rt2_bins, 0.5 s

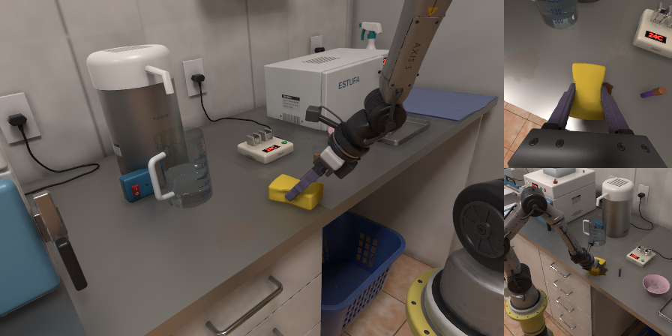R 365 -66 24, 62 21 -76, 31 -95 -1, 45. Camera -38 365 374, 70 -55 -45, -65 -76 -8

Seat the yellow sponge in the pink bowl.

0 130 109 128 127 128 128 116
